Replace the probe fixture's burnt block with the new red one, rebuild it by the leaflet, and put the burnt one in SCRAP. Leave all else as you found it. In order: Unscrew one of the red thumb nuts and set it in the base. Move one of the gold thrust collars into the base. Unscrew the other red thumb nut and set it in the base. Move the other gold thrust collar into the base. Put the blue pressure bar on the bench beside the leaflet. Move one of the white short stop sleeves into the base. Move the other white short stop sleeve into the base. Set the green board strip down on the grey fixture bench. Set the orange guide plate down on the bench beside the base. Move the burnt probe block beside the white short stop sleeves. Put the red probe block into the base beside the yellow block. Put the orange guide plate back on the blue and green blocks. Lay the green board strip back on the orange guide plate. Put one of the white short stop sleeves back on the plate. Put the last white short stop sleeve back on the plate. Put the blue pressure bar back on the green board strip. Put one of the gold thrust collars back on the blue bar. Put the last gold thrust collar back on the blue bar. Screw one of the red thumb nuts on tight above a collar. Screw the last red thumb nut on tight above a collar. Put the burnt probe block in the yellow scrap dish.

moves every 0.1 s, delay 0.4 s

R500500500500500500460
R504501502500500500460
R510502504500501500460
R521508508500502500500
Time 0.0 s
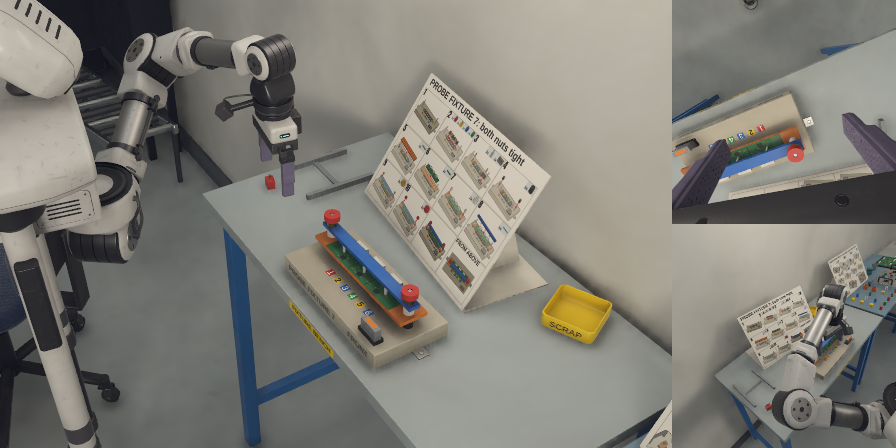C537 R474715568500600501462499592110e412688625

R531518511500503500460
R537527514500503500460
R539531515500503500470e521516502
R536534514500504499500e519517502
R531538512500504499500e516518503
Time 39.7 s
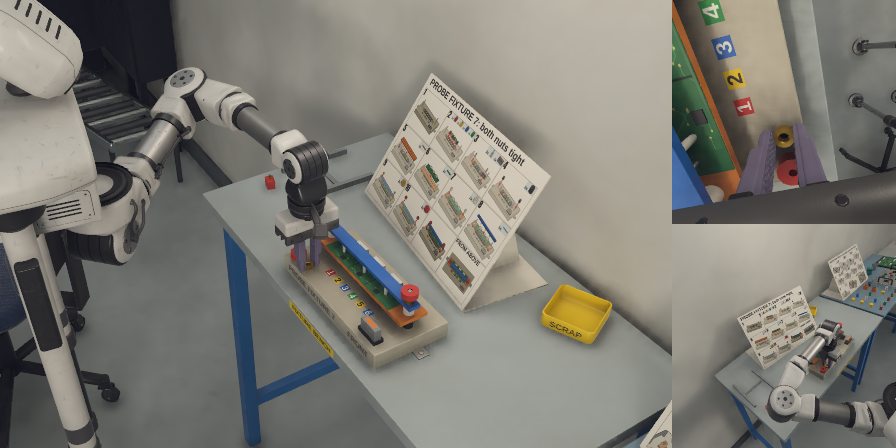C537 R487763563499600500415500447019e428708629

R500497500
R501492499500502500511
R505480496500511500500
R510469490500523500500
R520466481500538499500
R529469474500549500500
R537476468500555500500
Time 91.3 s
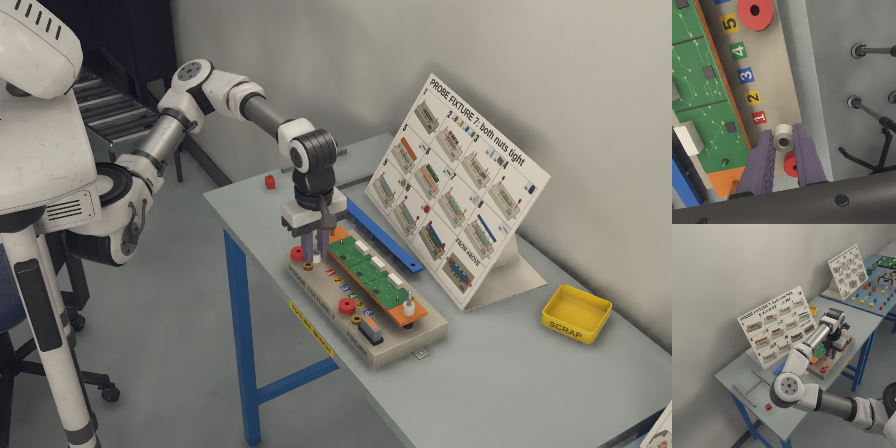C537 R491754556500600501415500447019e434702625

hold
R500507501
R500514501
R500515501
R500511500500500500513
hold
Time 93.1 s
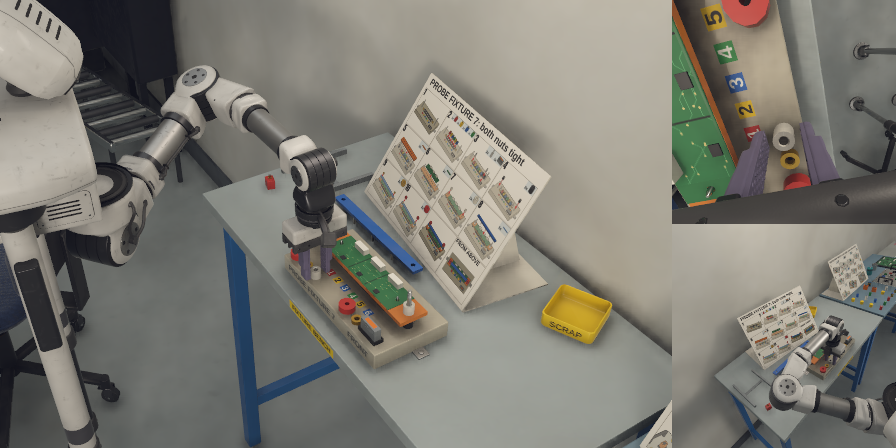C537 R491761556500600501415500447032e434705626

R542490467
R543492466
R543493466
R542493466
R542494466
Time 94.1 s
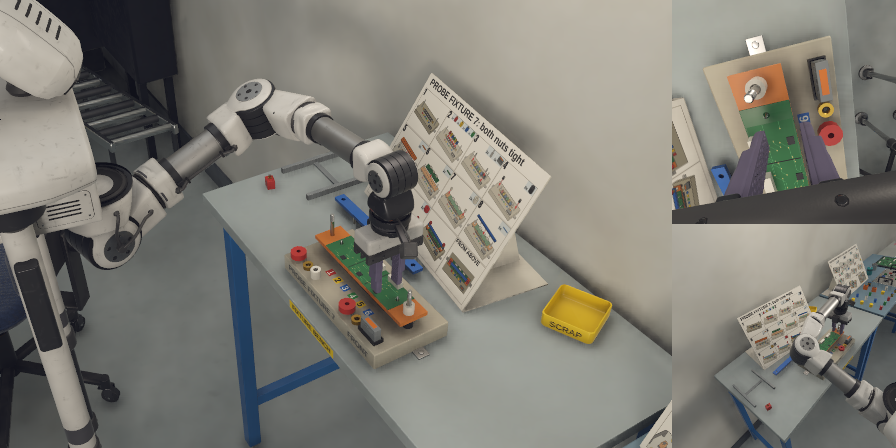C537 R525747530499600501415500447032e465698598

hold
hold
R500509500
R500518500
R500521500
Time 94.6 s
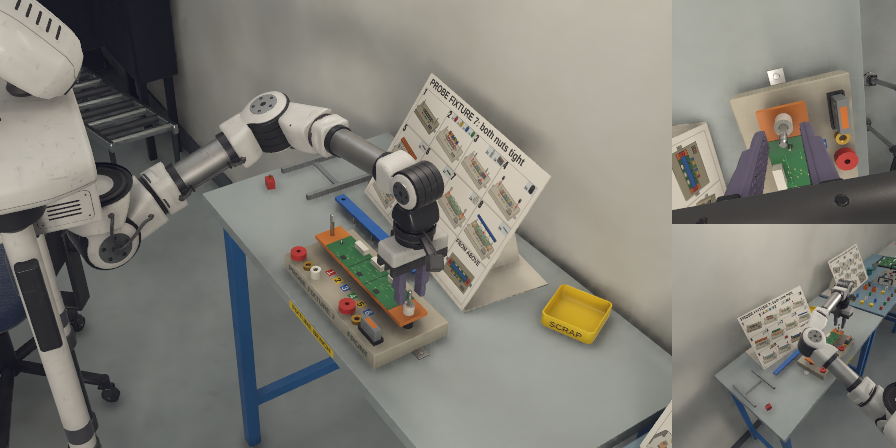C537 R533747524499600501415500447032e472699588

R500516500
R500509500
hold
hold
R500500500500500500468
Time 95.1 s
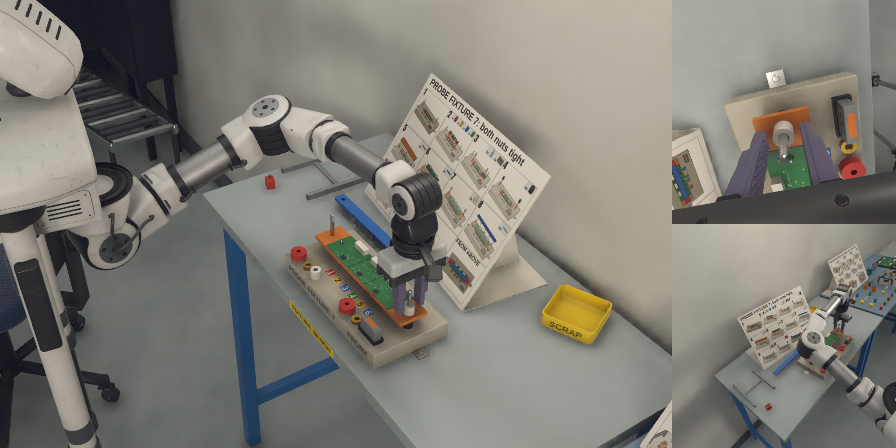C537 R533753524500600501415500447032e472701589

hold
hold
hold
hold
hold
hold
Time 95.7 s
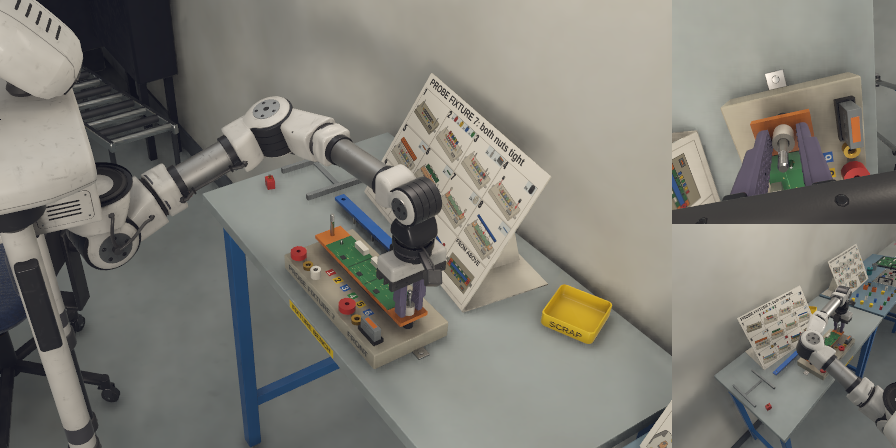C537 R533755524500600501415500447019e473702590

hold
R500498500
R500494500
R500485500
R500475500
R500469500
R499469501
R492472504
R484479508
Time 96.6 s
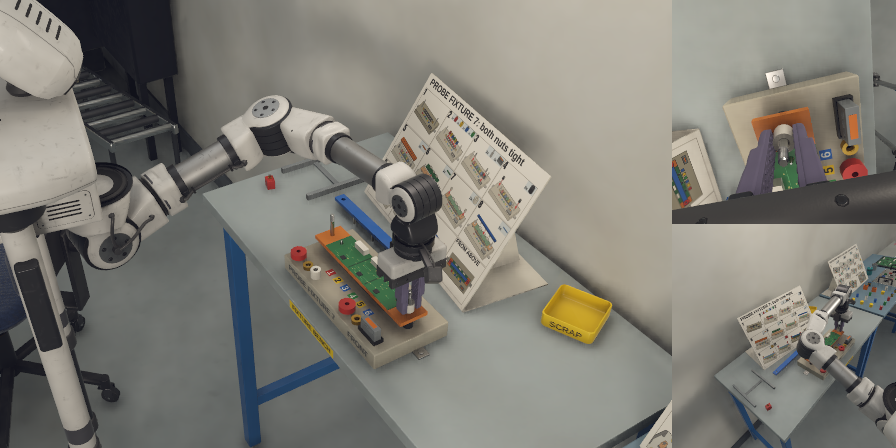C537 R533752524500600501415500447019e472701589

R471493516
R461508521
R455520524
R455526524e473512540
R458531523e474515537
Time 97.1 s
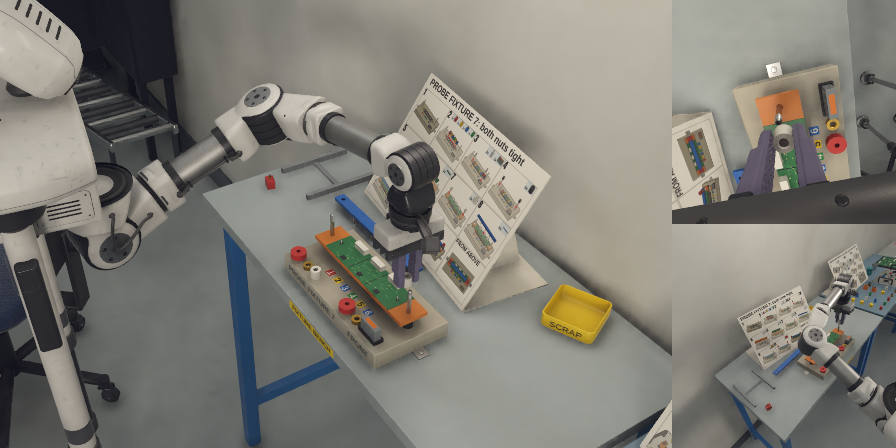C537 R530738525500600501415500447019e469695590

R463533520
R474530514
R485524507
R494514502
R498506500
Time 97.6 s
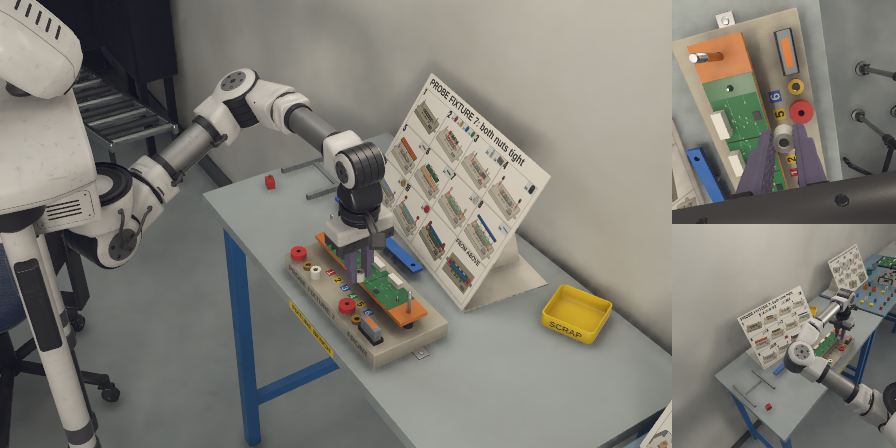C537 R509747536500600501415501447019e456697608

hold
hold
R500507500
R500514500
R500516500
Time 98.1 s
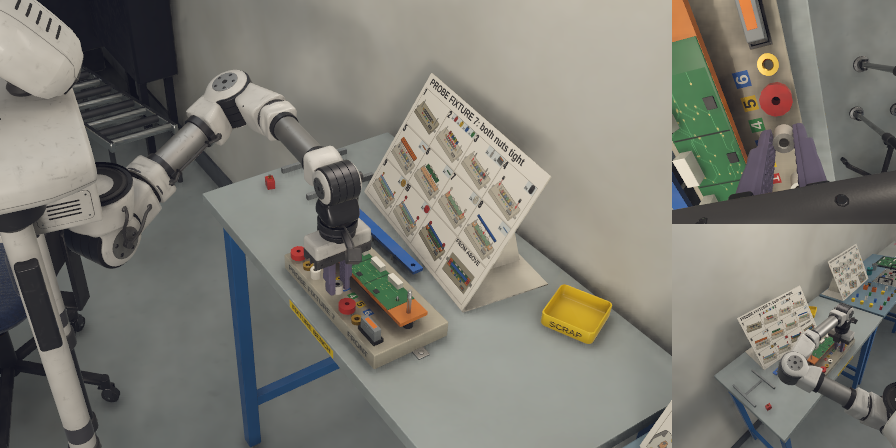C537 R502757540500600501415500447019e451701614

R500511500499500500513
R500505500
hold
hold
hold
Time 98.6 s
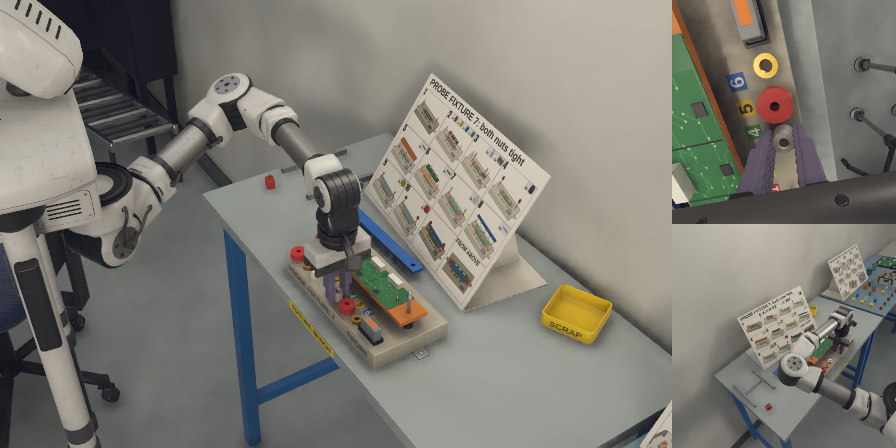C537 R502762540500600501415500447019e452703614

R500500500
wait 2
R500493500
R501484501500500500492
R505474504
R511469508
R522471515
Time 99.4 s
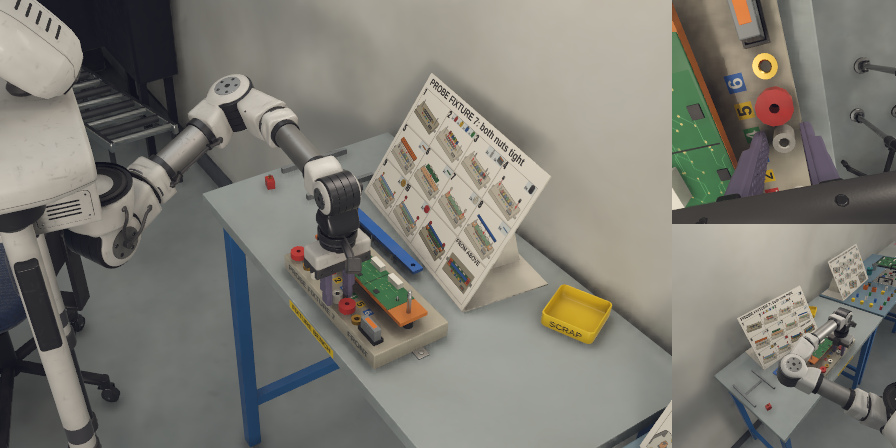C537 R502763540500600500415500447032e452704615

R530478522
R534486525
R533491524
R526497518
R517501513
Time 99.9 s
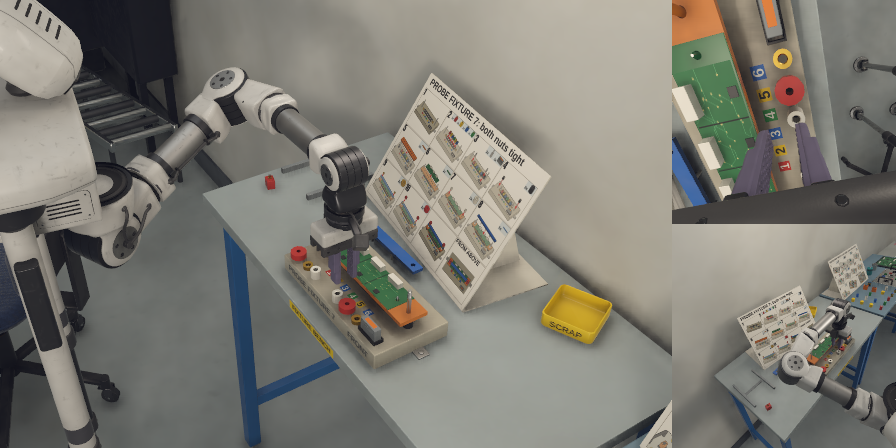C537 R506751543500600500415500447024e451700614

R508503507
hold
hold
hold
R500509499501500500500
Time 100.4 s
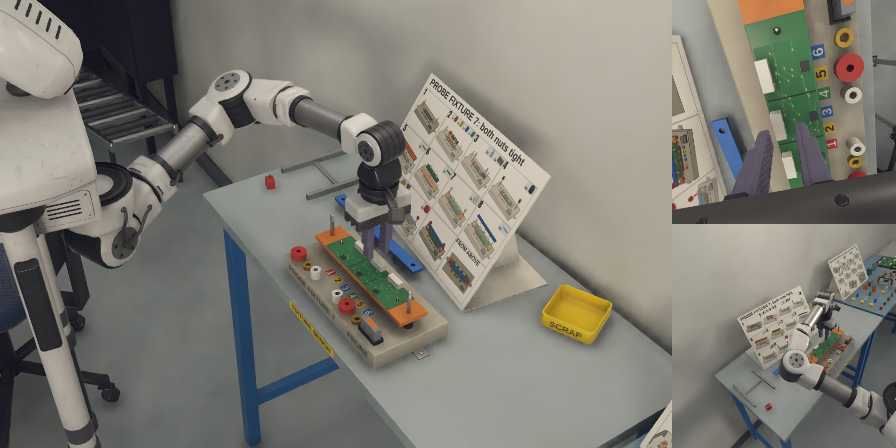C537 R520747553499600500415499447024e453701612

R500517499
R500520499
R500516500
R500509500
hold
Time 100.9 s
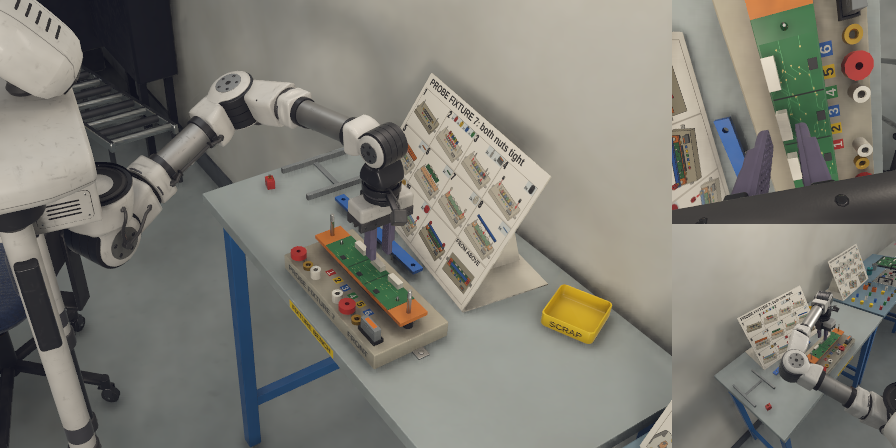C537 R520749554499600501415500447024e453701612

hold
R499500500500501499476
hold
R500500500500500500500
hold
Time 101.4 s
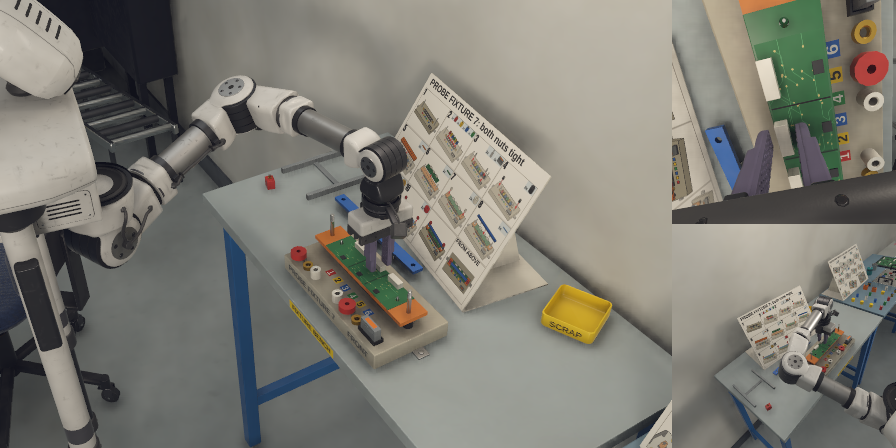C537 R520755554499600501415500447024e454704613

hold
hold
hold
hold
R500493500
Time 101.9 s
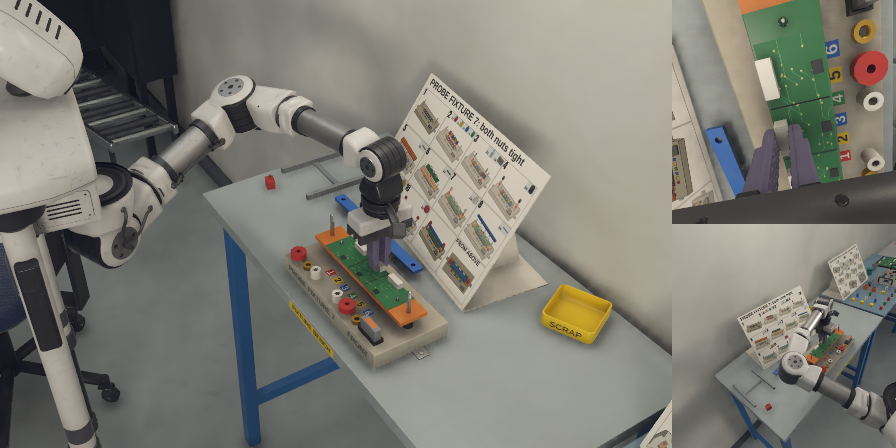C537 R520755554500600501415500447011e454704613

R499485501
R497471503
R492461507
R483459518
R473466528
R464479537
R460492540
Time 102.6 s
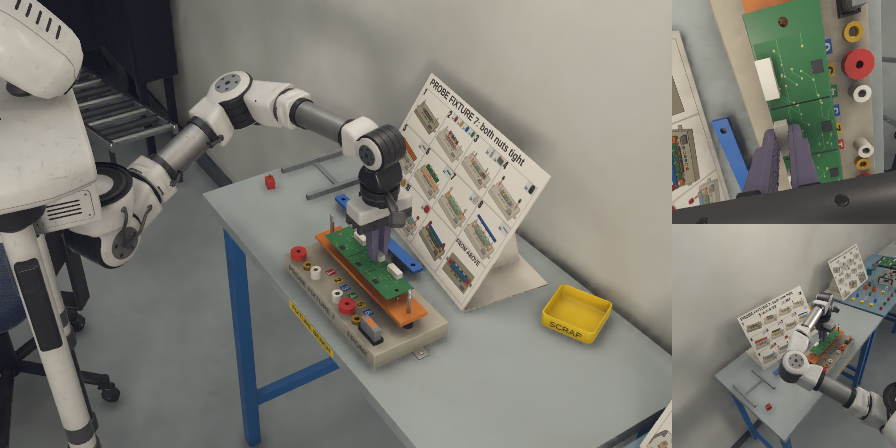C537 R520747554500600501415500447011e453701613

R459503542
R460509542
R460513542
R460516541
R461519540e445513516
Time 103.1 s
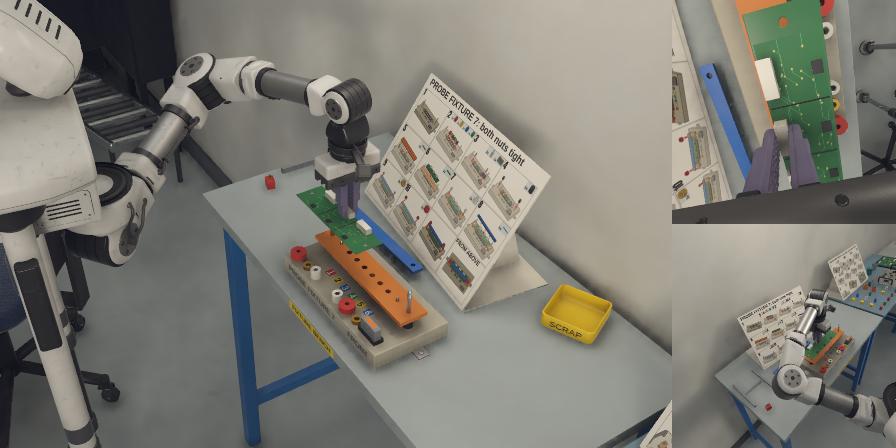C537 R504735570500600501415501447011e436696621

R462522539e442507510
R463526538e444511507
R465531536
R470537531
R476541525
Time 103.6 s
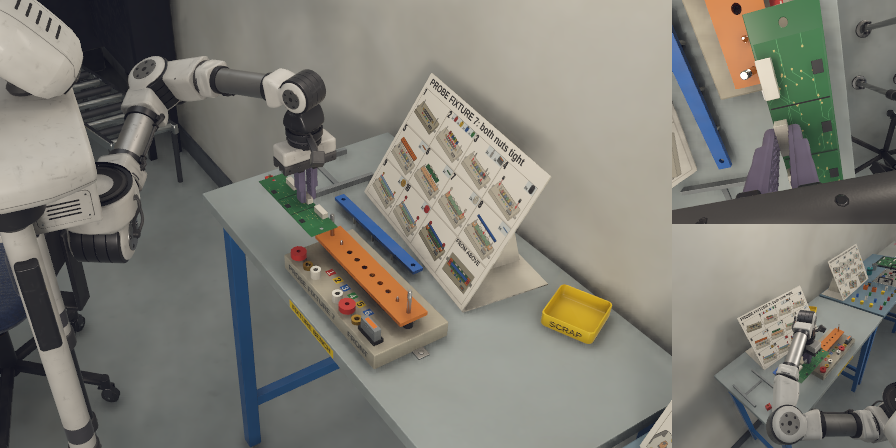C537 R484743590500600501415500447011e410704632

R485537515
R492528508
R498515502
R499506501
hold
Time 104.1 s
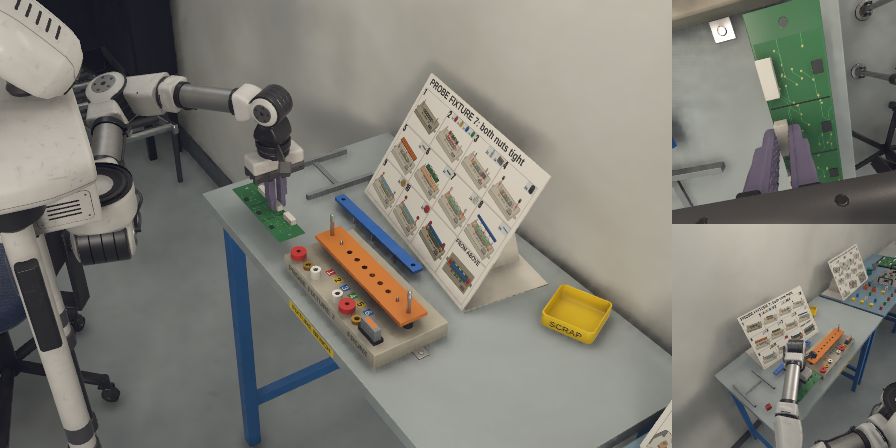C537 R469760605500600500415500447011e386714635

hold
hold
R500507499
R500514499
R500515499
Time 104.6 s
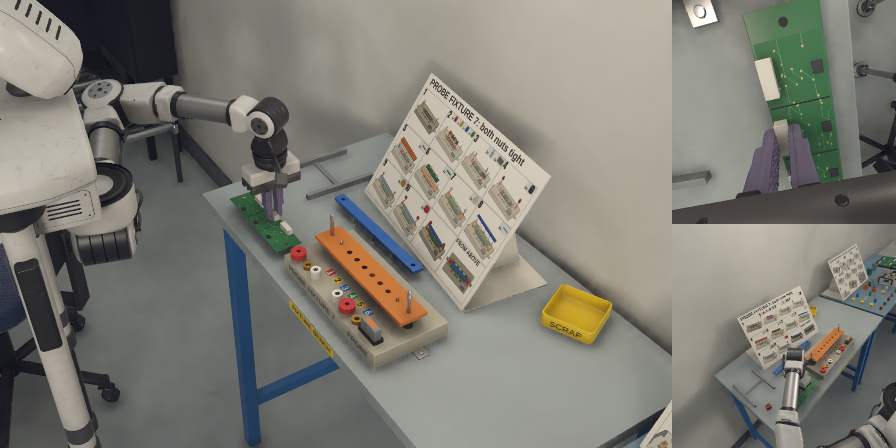C537 R467766606500600501415500447011e383718635

R501511500500500500513
hold
R500502500
hold
hold
hold
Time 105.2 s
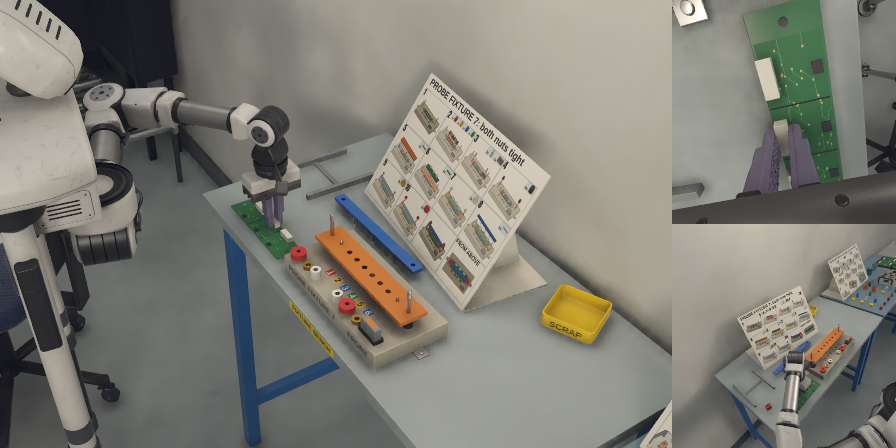C537 R467771606500600500415500447011e383720635

R500495500
R501488498500500500540
R503477489500500500540
R507469477500500500540
R511468464500500500538
R514472455
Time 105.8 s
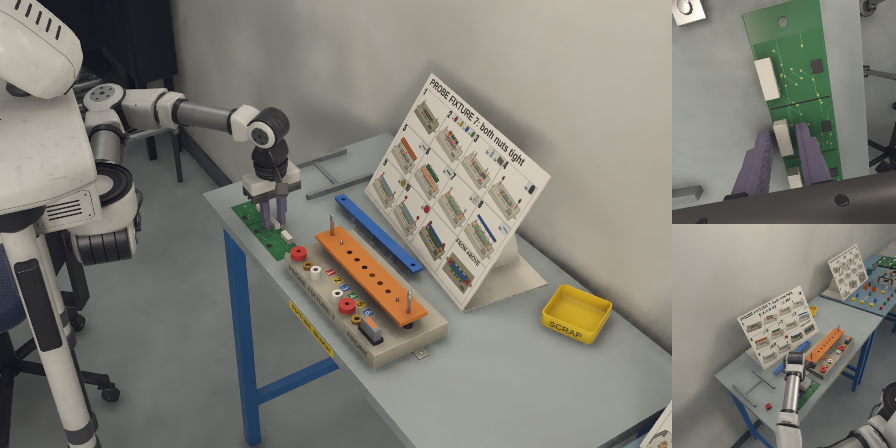C537 R467771606500600500415500447024e383720635

R517476450
R519479449
R524482451
R530485453
R536489457
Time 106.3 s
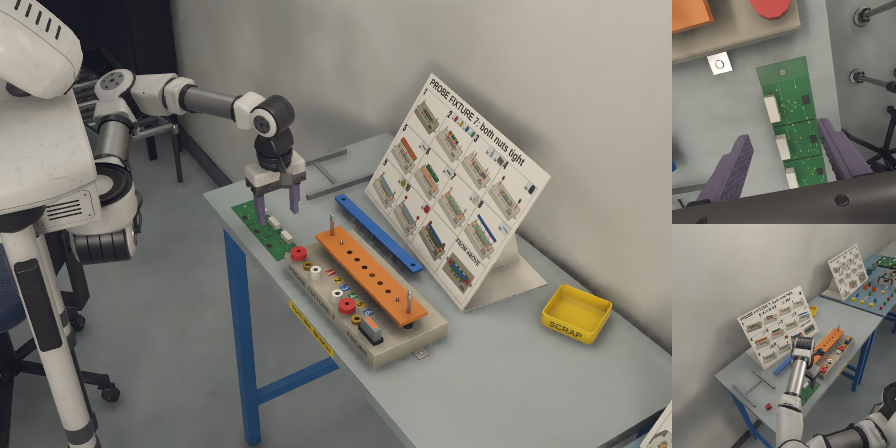C537 R472758593500600501415500447064e393711635

R541492460
R546495465
R549498469
R550500472
R547501474
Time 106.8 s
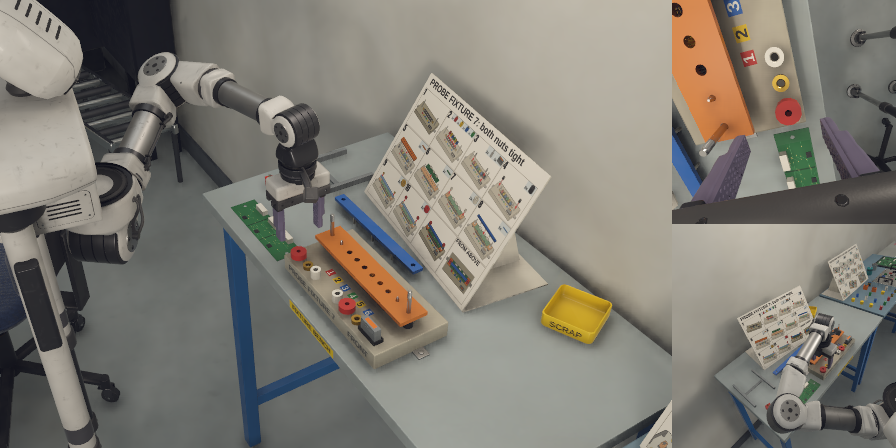C537 R485749570500600501415500447070e419700629

R538503480
R526505487
R513505495
hold
R501501500
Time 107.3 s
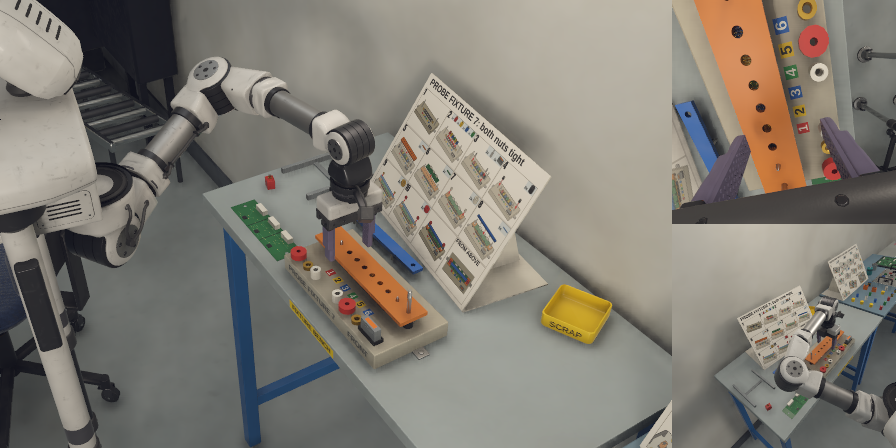C537 R509748554499600501415500447070e445696616

R500500500
hold
R500505500
R500514500
R500520500
R500519501
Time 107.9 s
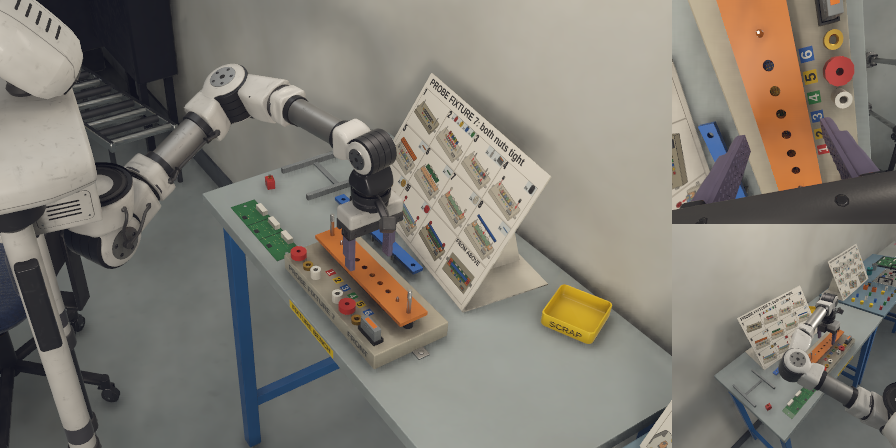C537 R516749551500600501415500447070e451697612

R500513500
R500506500
R500502500
hold
R500500500500500500460
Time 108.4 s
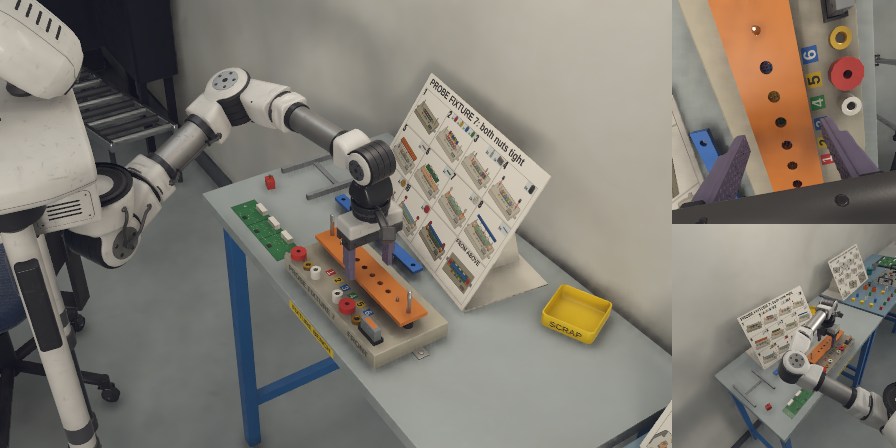C537 R516756551500600501415500447070e452700613

R500500500500500500460
R500500500500500500460
hold
R500500500500500500460
R500500500500500500490
R500500500500500500490
R500500500500500500490
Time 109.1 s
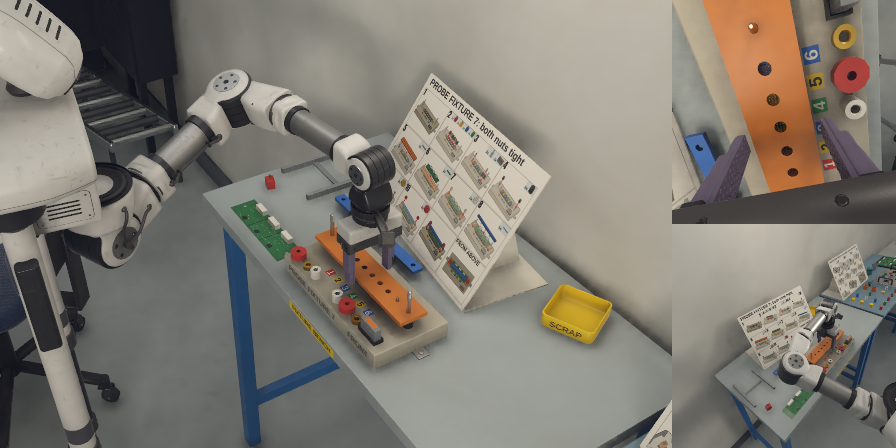C537 R516757551500600501415500447065e452701613

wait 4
R500495500
R500489500
R500478500
R500471500
R500467500
R501466498500501500500
R505464492500506500500
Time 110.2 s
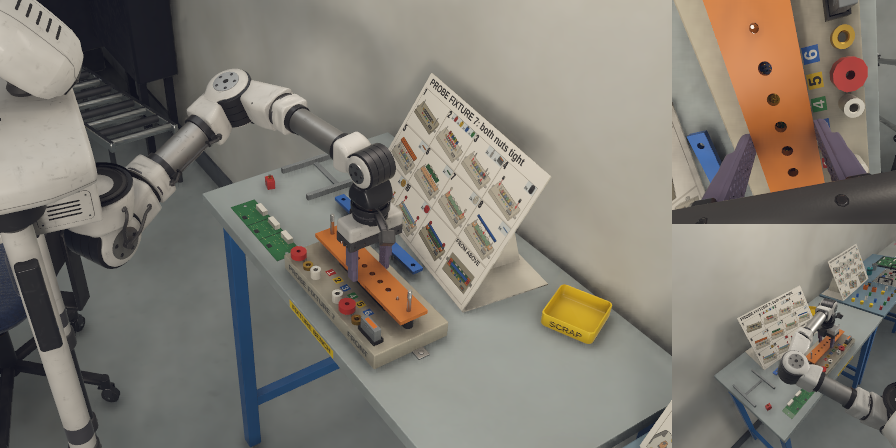C537 R516756551500600501415500447058e451700613

R511464484500513500500
R521472472500522500500
R529482461500528500500
R533494454501531500500
R534500453501532499500
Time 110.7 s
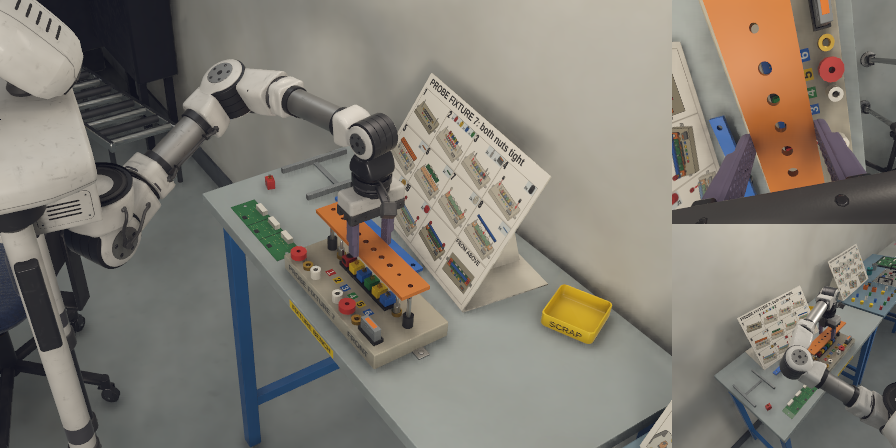C537 R517740550500600500414500450058e451694610

R534506453500532499500
R534511454500532499500
R533520456500532499500
R530528460500532499500
R526538467500532500500
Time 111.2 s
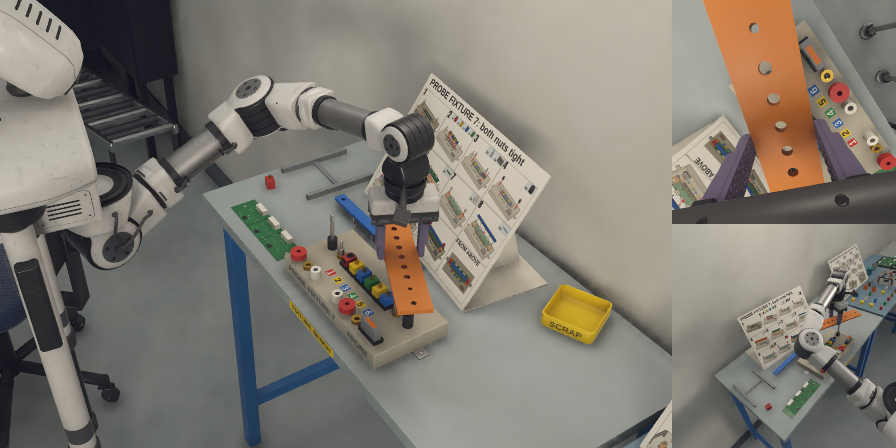C537 R530732531499600501400499494058e468694591

R521545473500532500500
R515551481500532499500
R509552488500531499500
R505544495500526499500
R502532497500519500500
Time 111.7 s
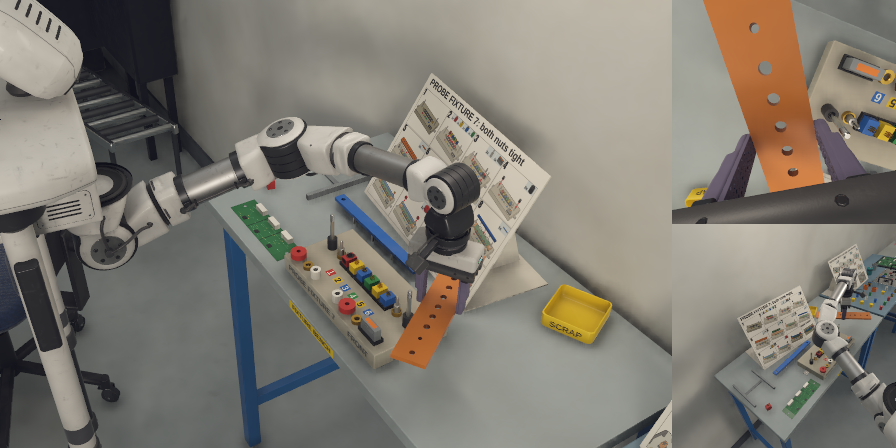C537 R546743511499600501412499548058e481703569

R501516499500510500500
hold
hold
hold
hold
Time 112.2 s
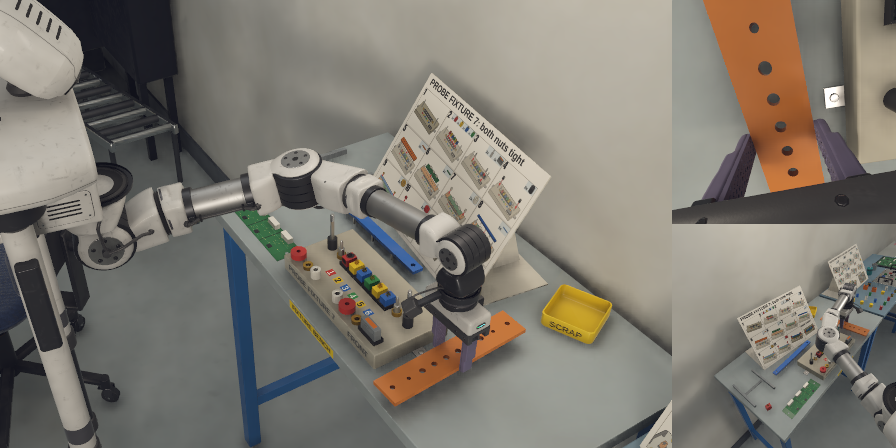C537 R551765505500600501444499583058e485715566

R499507501499500500500
R499514501
R499516501
R500511500500500500512
R500505500
hold
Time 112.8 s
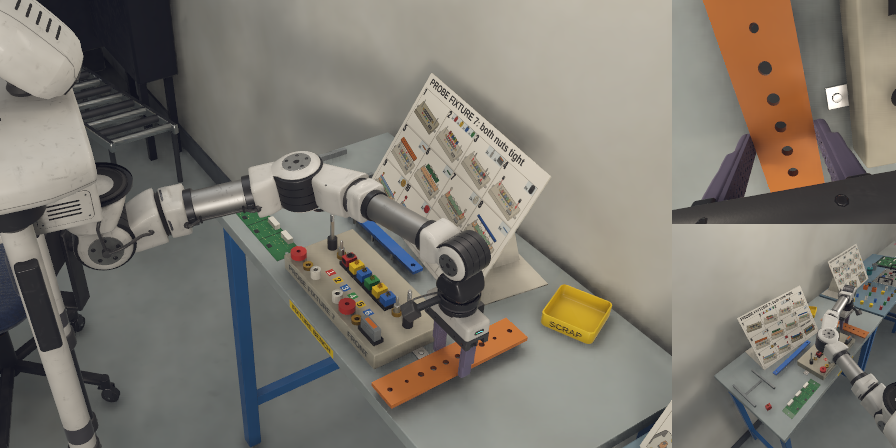C537 R551767505500600501447499585058e485717566

hold
hold
hold
hold
hold
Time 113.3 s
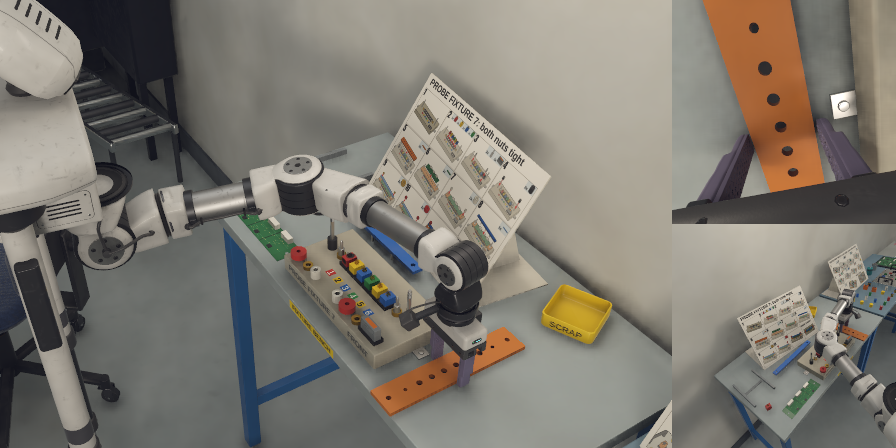C537 R550772505500600500447500585070e486719567

R500497500
R500491500500500500466
R499477501500496500500
R496464502500490500500
R490454506500483500500
R484452511500478500500
R475456517500475500500
R467464521500475500500
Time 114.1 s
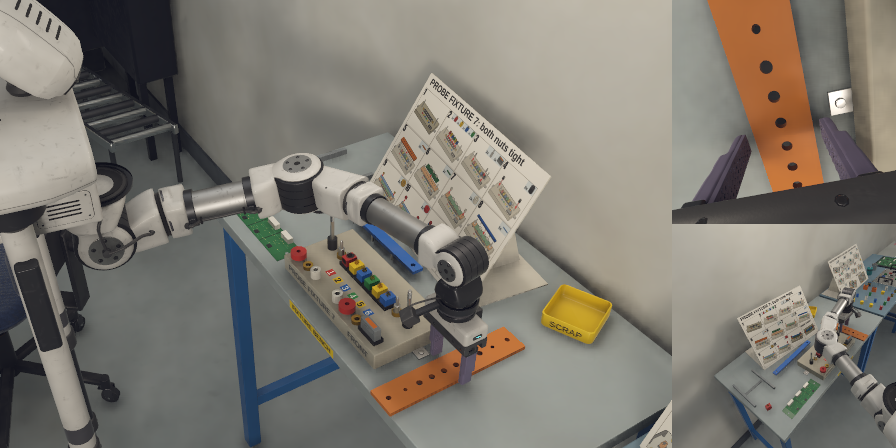C537 R550768505500600500446500584061e485717567

R461474526500475501500
R458482529500475501500
R457489533500475501500
R459492537499475501500
R463494542499475501500
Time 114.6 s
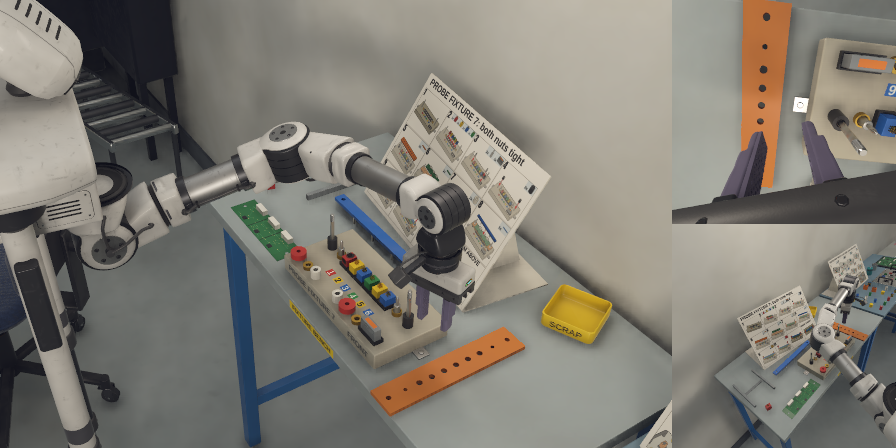C537 R541747511501600500419500559036e480705576

R468495545500475501500
R474496548500475501500
R479498551500475501500
R484502554500475501500
R487507553500475501500
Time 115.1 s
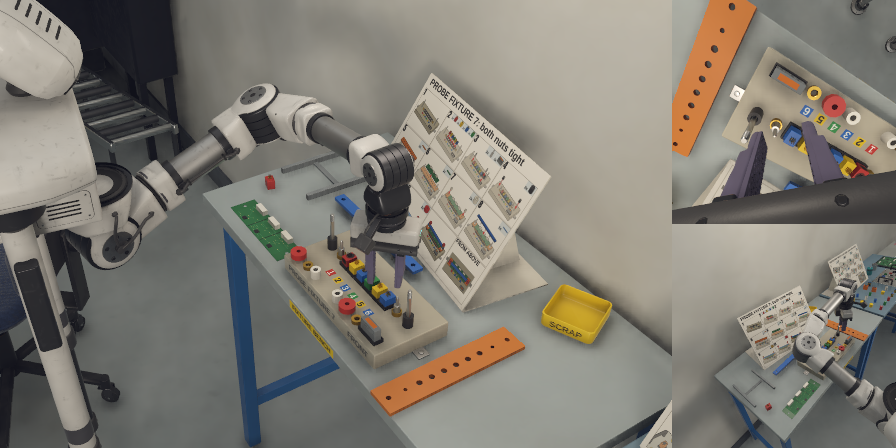C537 R520740528501600500402501519036e465698598

R489517548500475501500
R491526540500476501500
R494529526500480500500
R497524512500485500500
R499515503500492500500
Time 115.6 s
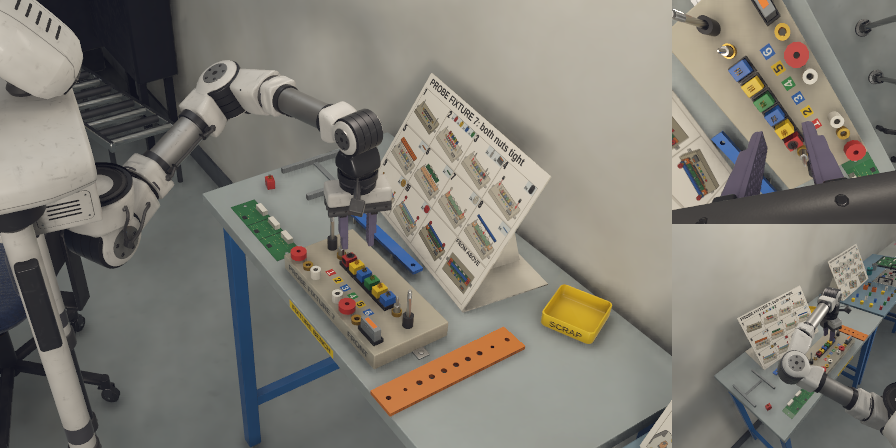C537 R510740553500600500403500476036e446696615

R500507500
hold
hold
hold
R501511500
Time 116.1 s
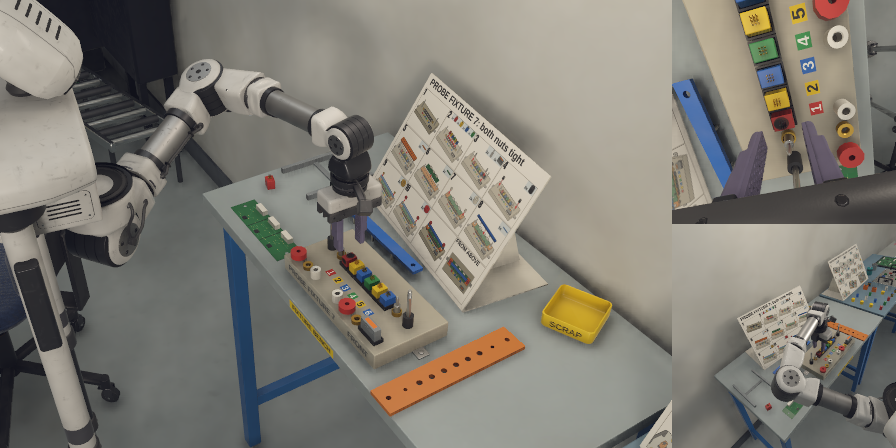C537 R507752565500600500415500447036e438700622

R501522500501499500500
R500525501
R500518500500500500500
R500510500
hold
hold
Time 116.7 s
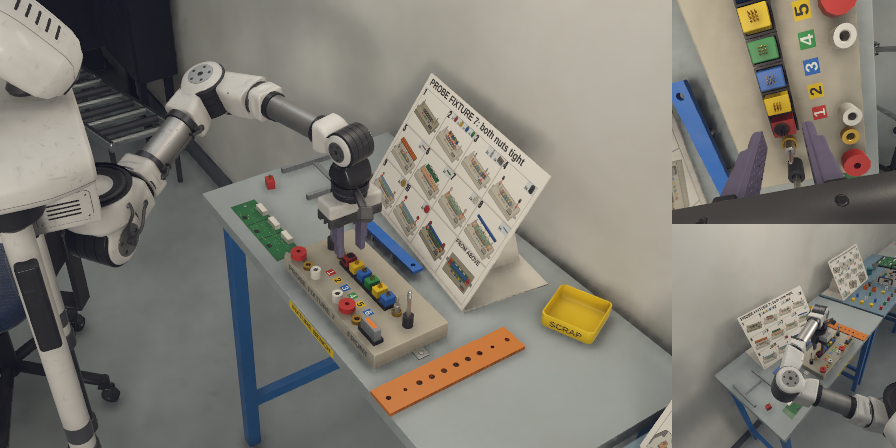C537 R507756565500600500415500447036e439702622

R500500500500500500464
hold
hold
hold
hold
hold
